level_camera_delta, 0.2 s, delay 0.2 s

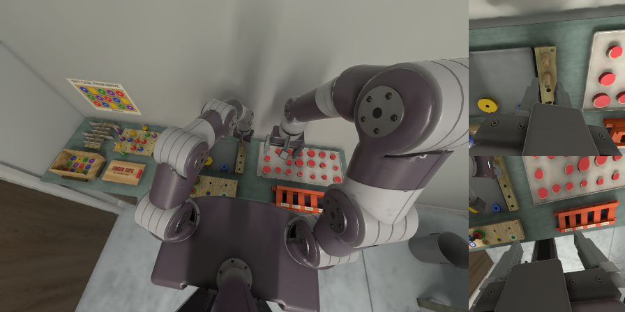R 168 556 316, 0 100 0, 99 0 -16, 94. L 45 793 502, 0 100 0, 91 0 -41, 30. Base. Camera 875, 0 88 48, 100 0 0

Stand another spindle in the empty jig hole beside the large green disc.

R500500500500500500500 L500525500500500500500 B500500500
